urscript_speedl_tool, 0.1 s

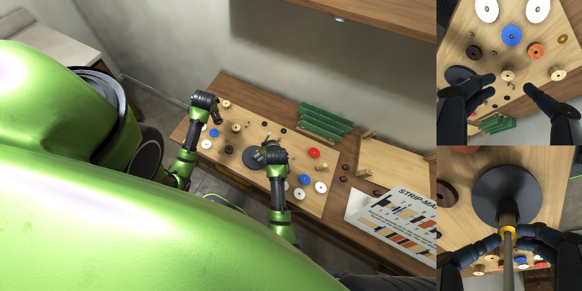R 212 809 316, -26 94 22, -64 0 -77, 18, tips 0 -19 129, 12 17 131, -12 16 131. L 0 707 484, 31 95 5, -18 0 98, 42, tips 0 30 146, 12 -29 146, -12 -29 146. Base. Camera 912, 0 91 40, 100 0 0

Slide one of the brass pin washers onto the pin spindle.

speedl(in_tool([0.056, 0.001, -0.023, 0.00, 0.00, 0.00]), a=5) # right
rq_move(199) # right
set_thumb([0.000, -0.030, 0.000]) # right
set_index([0.000, 0.038, 0.000]) # right
set_middle([0.000, 0.043, 0.000]) # right
speedl(in_tool([0.000, 0.000, 0.000, 0.00, 0.00, 0.00]), a=5) # left
rq_move(169) # left
set_thumb([0.000, 0.000, 0.000]) # left
set_index([0.000, 0.000, 0.000]) # left
set_middle([0.000, 0.000, 0.000]) # left
set_base([0.000, 0.000, 0.00])
